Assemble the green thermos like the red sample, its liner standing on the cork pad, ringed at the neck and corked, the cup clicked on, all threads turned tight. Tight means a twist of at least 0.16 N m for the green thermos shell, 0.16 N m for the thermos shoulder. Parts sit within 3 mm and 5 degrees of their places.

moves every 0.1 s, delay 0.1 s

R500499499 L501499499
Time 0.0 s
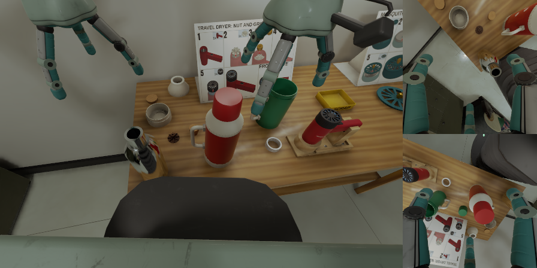C555 R533550315500600500400500502142t500418647i571541647m429541647e598515307 L448552325500600500600500499142t500582647i571459647m429459647e388515296

R500497499 L501496499
R500491499e500493500 L501491499e501492501
R501482498e500484500 L500482498e501484501
R501473498e500475500 L500473498e501476501
R501467498e500470499 L500467498e502470501
R500467498e499470499 L501467499e502470501
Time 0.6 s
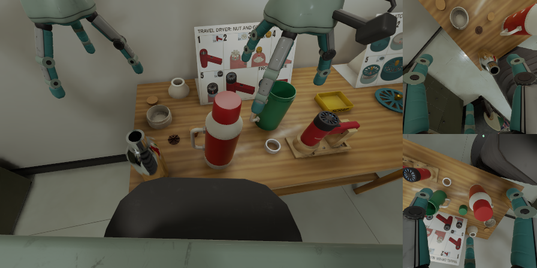C555 R533550315500600499400500502142t500418647i571541647m429541647e598515306 L448551325500600500600500499142t500582647i571459647m429459647e388514296

R500470499e499472500 L501470499e502472501
R500474499e500475501 L501474499e501475502
R501473499e500475501 L500473499e501474501
R501473499e500474501 L500472499e501474501
R501473499e500474501 L500472498e501474501
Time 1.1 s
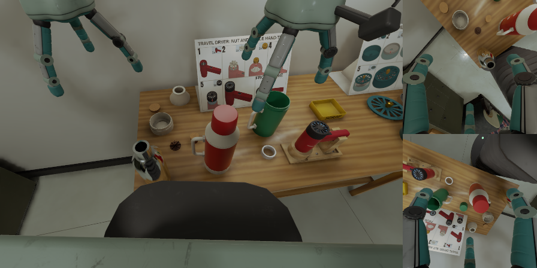C555 R533549315500600499400500502142t500418647i571541647m429541647e598514306 L448550325500600500600500499142t500582647i571459647m429459647e388514296

R500476499e500477502 L501476498e500477502
R500484498e501483503 L501484498e500483503
Re500491502
hold
R501499499
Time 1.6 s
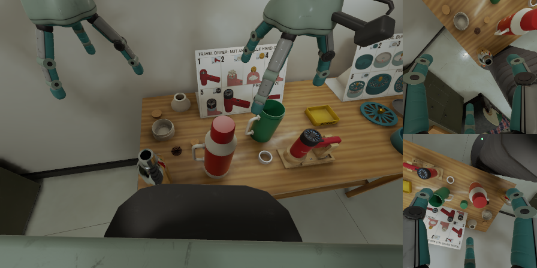C555 R533551315500600500400500502142t500418647i571541647m429541647e598515307 L448552325500600500600500499142t500582647i571459647m429459647e388515297

hold
hold
hold
B500500501
B499501508
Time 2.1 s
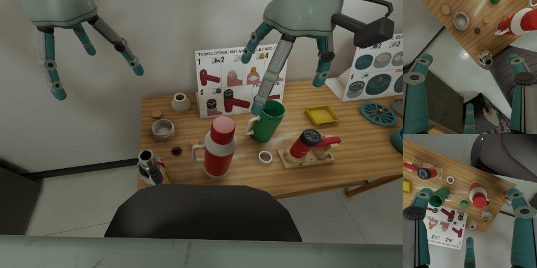C555 R533551315500600500400500502142t500418647i571541647m429541647e598515307 L448552325500600500600500499142t500582647i571459647m429459647e387515296

B497503520
B495506535
B493508549
R496498497 B492509561
B491510570
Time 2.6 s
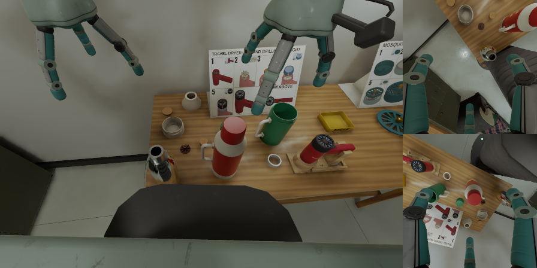C555 R533551315500600499400500502142t500418647i571541647m429541647e597515306 L448552325500600500600500499142t500582647i571459647m429459647e386515296

B490511575
B489512577
B489512576
L501498498 B490511572
B491509564
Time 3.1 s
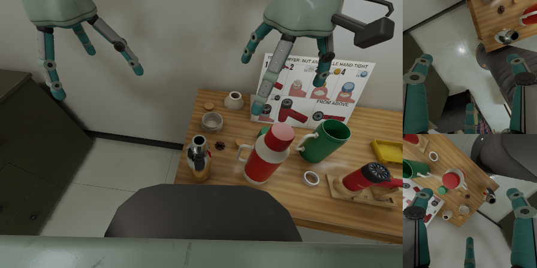C555 R533551315500600499400500502142t500418647i571541647m429541647e598515306 L448552325500600500600500499142t500582647i571459647m429459647e388515296

B493508554
B495506541
B497504526
B498502512
B500501510
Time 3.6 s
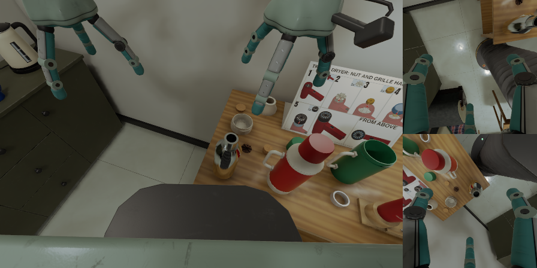C555 R533550315500600500400500502142t500418647i571541647m429541647e599515307 L448552325500600500600500499142t500582647i571459647m429459647e389515297

B502502519
B504504535
B505505549
B506506561
B507508569
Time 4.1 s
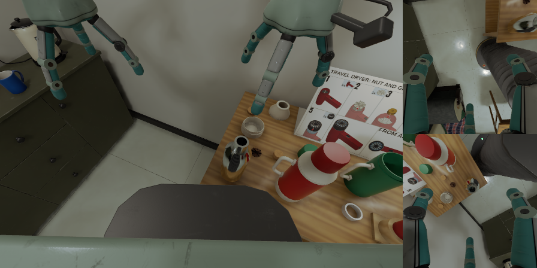C555 R533551315500600500400500502142t500418647i571541647m429541647e597515307 L447552325500600500600500499142t500582647i571459647m429459647e387515297

B507509575
B507508577
B507508577
B507508572
B506507565
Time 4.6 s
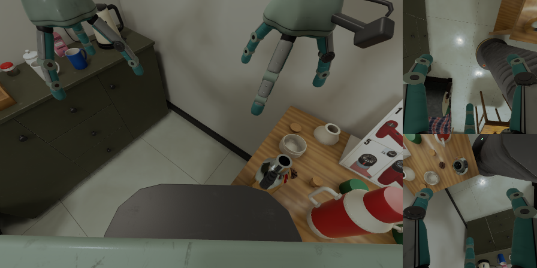C555 R533550315500600500400500502142t500418647i571541647m429541647e596515309 L448552325500600500600500499142t500582647i571459647m429459647e385515294

B505506555
B504504542
B503503528
B502501513
hold
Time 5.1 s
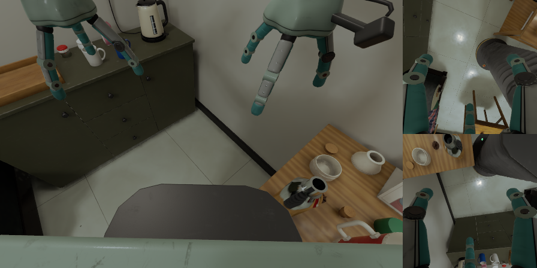C555 R533550315500600499400500502142t500418647i571541647m429541647e599515306 L448552325500600500600499499142t500582647i571459647m429459647e388515296

hold
hold
hold
hold
R509497501t500503500i497498500m503498500
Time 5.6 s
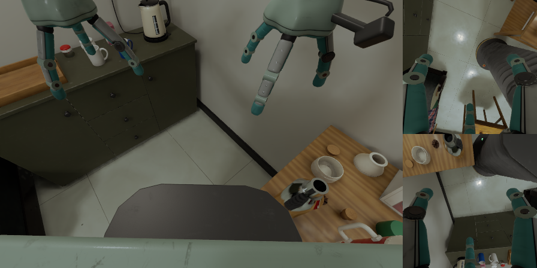C555 R533550315500600500400500502142t500418647i571541647m429541647e598515306 L448552325500600500600500499142t500582647i571459647m429459647e387515296

R521498504t500512500i490494500m510494500
R538506508501497500500i490494500m510494500
R550518511501494500500t500510499i491495499m509495499
R559532514500491500500t500506500i491495500m509495500
R562540515500488500500t500505500i490494500m510494500
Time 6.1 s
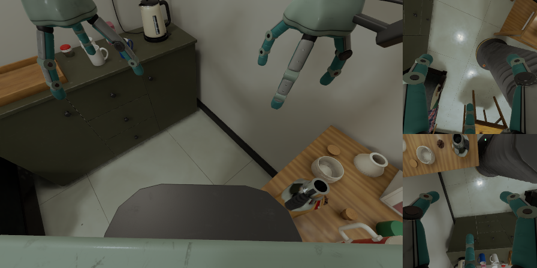C555 R543552318500600500400500499122t500431647i559534647m441534647e607517301 L448552325500600500600500499142t500582647i571459647m429459647e388515296

R563546515500486500500t500505500i490494500m510494500
R561548515500484499500t500507500i490494500m510494500
R560550514500483499500t500508500i490494500m510494500
R558551514501482499500t500508500i492495500m508495500
R558553513501481500500t500508500i496498500m504498500
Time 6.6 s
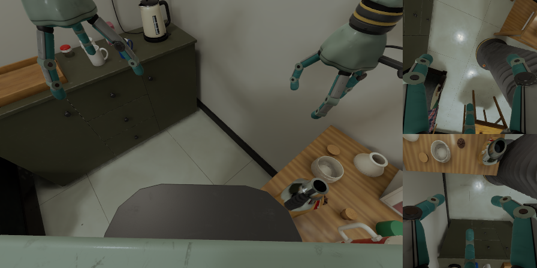C555 R569572325500600499402500479092t500441647i544525647m456525647e626530288 L448552325500600500600500499142t500582647i571459647m429459647e387515296

R557553513501480500500t500509500i497499500m503499500
R556554513500480499500t500509500
R555555512500480499500t500510499i483490496m517490496
R554557512501480499500t500502500i499499500m501499500
R553558511501480500500t500499500
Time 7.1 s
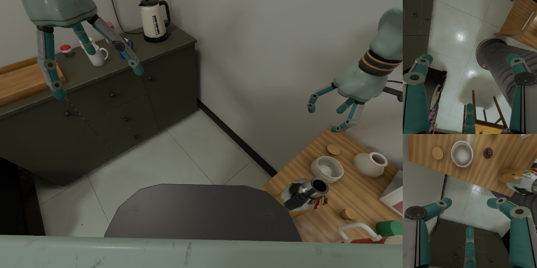C555 R593595331500600499412499452069t500455647i536521646m464521646e635542275 L448552325500600500600500499142t500582647i571459647m429459647e387515296

R552558510501481500500t500498500
R551558510501482499500
R550559510501483499500
R549560510501484499500
R548561509500486500500
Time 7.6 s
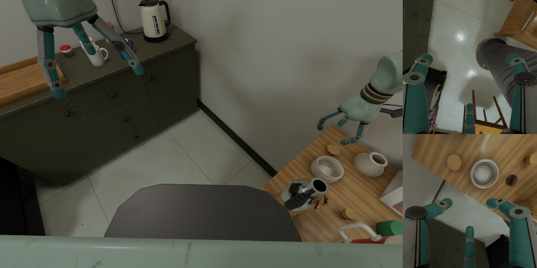C555 R615621336500600500429500430073t500455646i538522647m462522647e638551270 L448552325500600500600500499142t500582647i571459647m429459647e387515296

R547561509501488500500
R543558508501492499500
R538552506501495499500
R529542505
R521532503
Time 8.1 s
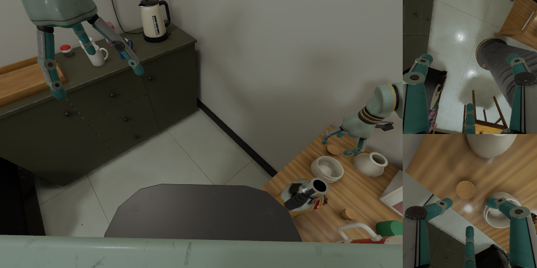C555 R636649340500600499441499419073t500455646i538522647m462522647e635563276 L448552325500600500600500499142t500582647i571459647m429459647e387515296

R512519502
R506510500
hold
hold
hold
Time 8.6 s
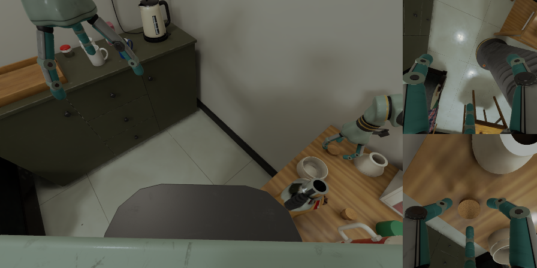C555 R641656341500600500442500419073t500455646i538522647m462522647e633567277 L448552325500600500600500499142t500582647i571459647m429459647e387515296

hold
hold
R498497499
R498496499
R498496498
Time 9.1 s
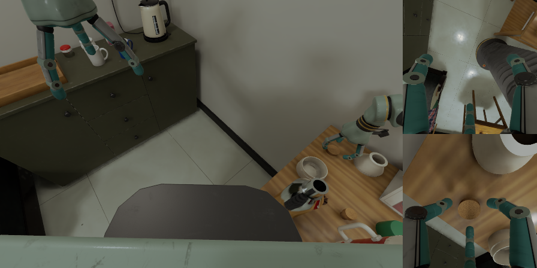C555 R641656341500600500442500419073t500455646i538522647m462522647e633567277 L448552325500600500600500499142t500582647i571459647m429459647e387515296

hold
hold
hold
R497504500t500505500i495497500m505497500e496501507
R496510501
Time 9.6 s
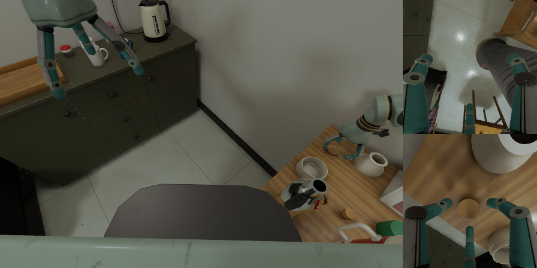C555 R641656341500600500441500419073t500455646i538522647m462522647e633566277 L448552325500600500600500499142t500582647i571459647m429459647e387515296

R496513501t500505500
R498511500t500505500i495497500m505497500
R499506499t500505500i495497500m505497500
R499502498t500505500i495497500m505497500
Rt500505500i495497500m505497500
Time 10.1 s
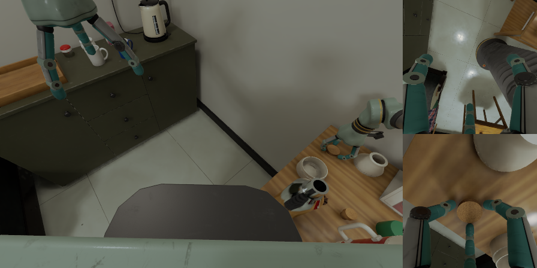C555 R640660341500600500442500419057t500463646i531518647m469518647e632568279 L448552325500600500600500499142t500582647i571459647m429459647e387515296

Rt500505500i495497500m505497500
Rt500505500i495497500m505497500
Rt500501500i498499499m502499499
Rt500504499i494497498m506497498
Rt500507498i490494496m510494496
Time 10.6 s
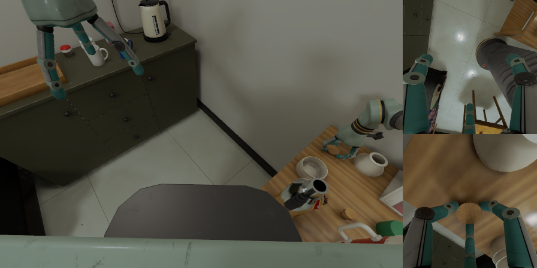C555 R640661341500600500442500419047t500467647i527515647m473515647e632568279 L448552325500600500600500499142t500582647i571459647m429459647e387515296

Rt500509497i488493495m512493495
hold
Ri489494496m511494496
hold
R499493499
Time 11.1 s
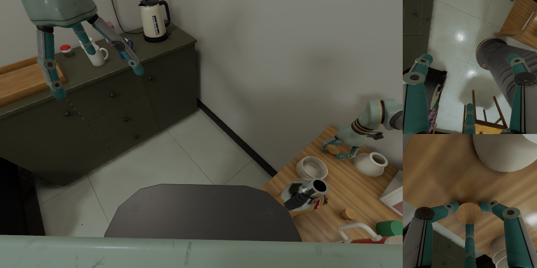C555 R640661341500600500442500419045t500468646i526515646m474515646e632568279 L448552325500600500600500499142t500582647i571459647m429459647e387515296

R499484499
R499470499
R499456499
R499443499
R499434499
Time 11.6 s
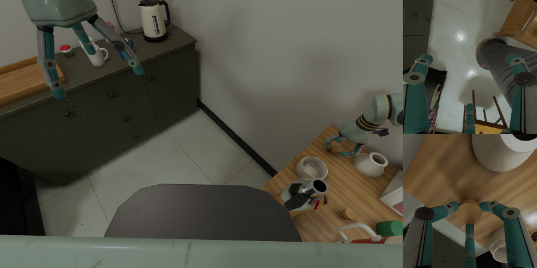C555 R640653341500600500442500419045t500468646i526515646m474515646e634564277 L448552325500600500600500499142t500582647i571459647m429459647e387515296

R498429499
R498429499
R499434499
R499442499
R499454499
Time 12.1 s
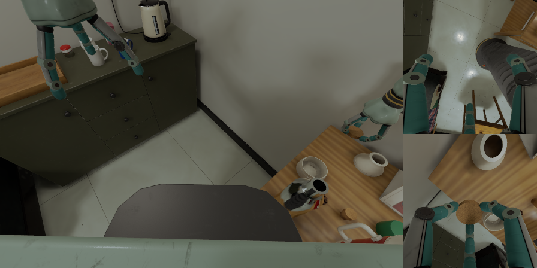C555 R640625342500600500442500419045t500468646i526515646m474515646e638552272 L448552325500600500600500499142t500582647i571459647m429459647e387515296

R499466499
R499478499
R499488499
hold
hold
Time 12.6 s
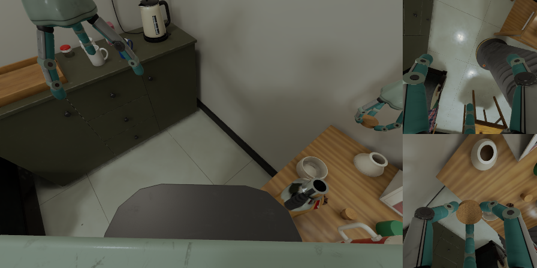C555 R640612341500600500441500419045t500468646i526515646m474515646e638547271 L448552325500600500600500499142t500582647i571459647m429459647e387515296

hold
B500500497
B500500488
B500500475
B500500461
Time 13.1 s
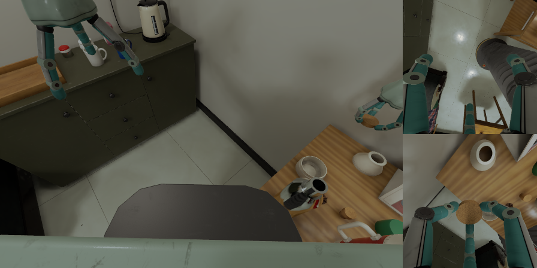C555 R640611342500600500442500419045t500468646i526515646m474515646e638547271 L448552325500600500600500499142t500582647i571459647m429459647e387515296

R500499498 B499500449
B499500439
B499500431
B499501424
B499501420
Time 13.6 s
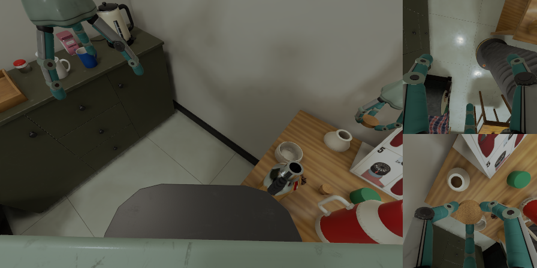C555 R640611341500600500442500419045t500468646i526515646m474515646e638547270 L448552325500600500600500499142t500582647i571459647m429459647e387515296

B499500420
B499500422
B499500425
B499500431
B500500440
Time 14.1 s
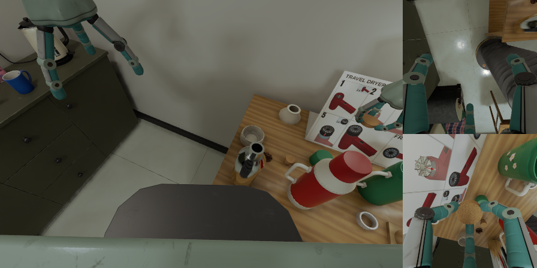C555 R640612341500600500441500419045t500468646i526515646m474515646e638547270 L448552325500600500600500499142t500582647i571459647m429459647e387515296

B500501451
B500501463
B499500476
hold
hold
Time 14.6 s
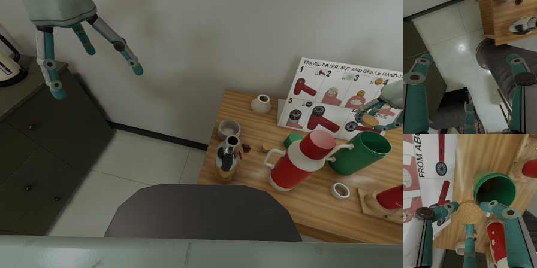C555 R640611341500600500442500419045t500468646i526515646m474515646e638547270 L447552325500600500600500499142t500582647i571459647m429459647e387515296

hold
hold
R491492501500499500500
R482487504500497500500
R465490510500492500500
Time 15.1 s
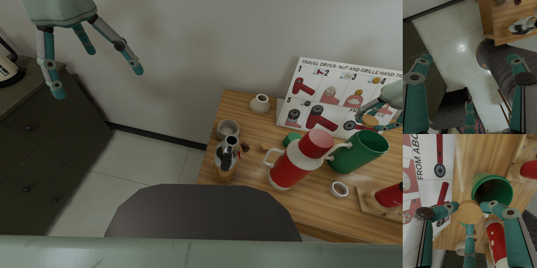C555 R640611341500600500442500419045t500468646i526515646m474515646e638547271 L448552325500600500600500499142t500582647i571459647m429459647e387515296

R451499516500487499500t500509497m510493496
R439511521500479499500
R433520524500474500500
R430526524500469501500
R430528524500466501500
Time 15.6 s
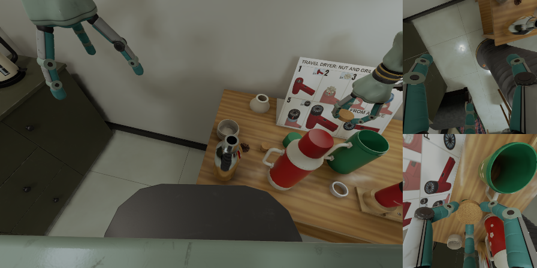C555 R620612349501600500460500408045t500468646i526515646m474514646e634547280 L448552325500600500600500499142t500582647i571459647m429459647e387515296

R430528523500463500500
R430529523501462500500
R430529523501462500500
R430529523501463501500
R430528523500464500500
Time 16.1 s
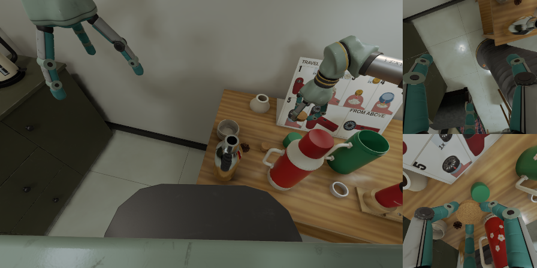C555 R591625359501600500513500401045t500468646i526515646m474514646e621552296 L448552325500600500600500499142t500582647i571459647m429459647e387515296

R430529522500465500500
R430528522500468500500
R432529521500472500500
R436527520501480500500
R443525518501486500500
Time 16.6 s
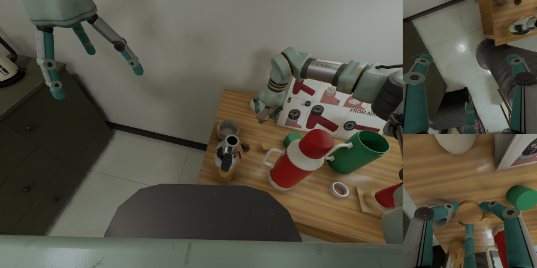C555 R561638369501600499558499419045t500468646i526515646m474514646e600559313 L448552325500600500600500499142t500582647i571459647m429459647e387515296

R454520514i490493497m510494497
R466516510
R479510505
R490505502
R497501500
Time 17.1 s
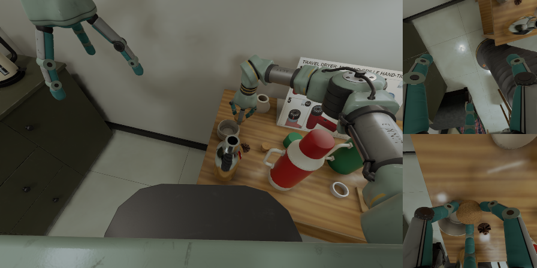C555 R543647375501600500568499427045t500468646i526515647m474515647e581566320 L448552325500600500600500499142t500582647i571459647m429459647e388515296

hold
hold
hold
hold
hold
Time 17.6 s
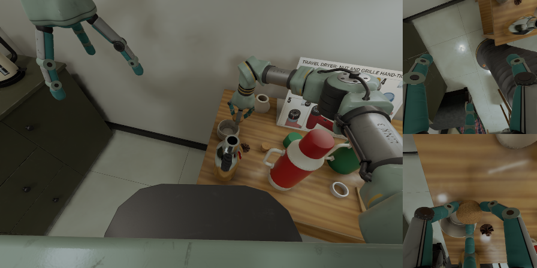C555 R541648375501600500568500427045t500468646i526515647m474515647e580567320 L448552325500600500600500499142t500582647i571459647m429459647e387515296

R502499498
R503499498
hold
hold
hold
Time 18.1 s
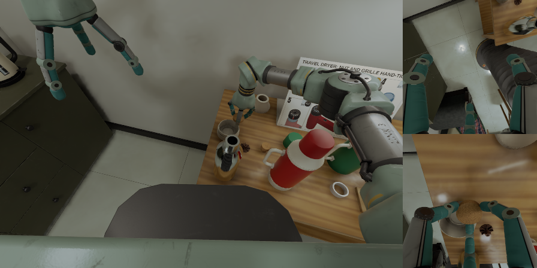C555 R542648375501600500568500427045t500468646i526515647m474515647e581567320 L448552325500600500600500499142t500582647i571459647m429459647e388515296

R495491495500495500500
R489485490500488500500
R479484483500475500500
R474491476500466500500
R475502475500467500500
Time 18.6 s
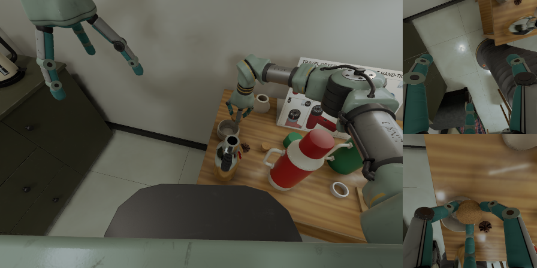C555 R539645373501600500576500435045t500468646i526515647m474515647e581564320 L448552325500600500600500499142t500582647i571459647m429459647e388515296

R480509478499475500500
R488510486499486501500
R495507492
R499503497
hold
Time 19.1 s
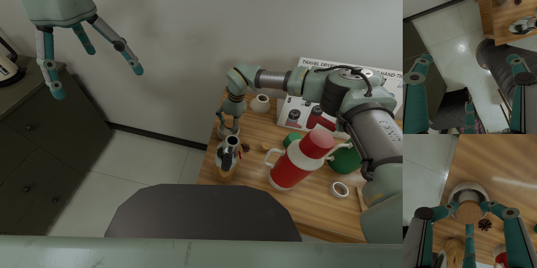C555 R531647366500600500594500465045t500468646i526515647m474515647e580564321 L448552325500600500600500499142t500582647i571459647m429459647e388515296

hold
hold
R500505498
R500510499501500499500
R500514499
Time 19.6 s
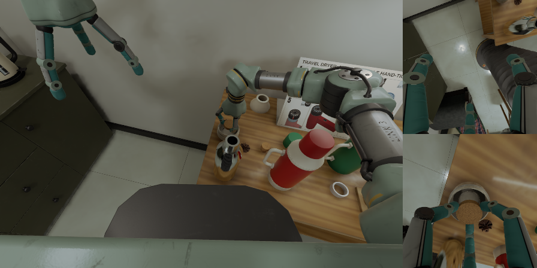C555 R531648365500600500594500465045t500468646i526515647m474515647e580565320 L448552325500600500600500499142t500582647i571459647m429459647e388515296

R500513499
R501508499
hold
hold
R501499498
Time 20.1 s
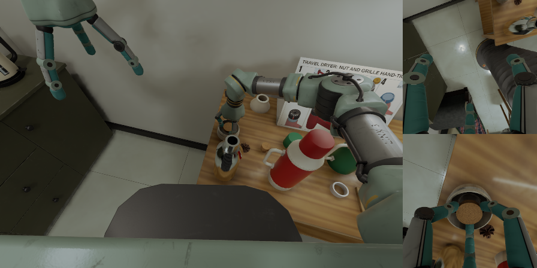C555 R531653365501600500594499465045t500468646i526515647m474515647e579568320 L448552325500600500600500499142t500582647i571459647m429459647e388515296

hold
hold
Rt500504498i495497498m505497498
R500497499t500499500i499500500m501500500
Rt500499500i501501500m499501500
